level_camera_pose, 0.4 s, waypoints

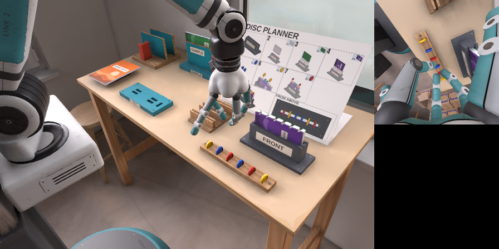R 71 453 597, 1 100 -3, 80 -3 -59, 18, tips 0 -17 146, 113 -37 129, 10 14 147, -10 14 147, -113 -36 129. Camera 1395, -6 61 79, 99 10 0
R518613399501600497580497441018t500500500i500500500m500500500r500500500l500500500

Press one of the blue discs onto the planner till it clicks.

R512620398500600500568500427018m500499500l501500501
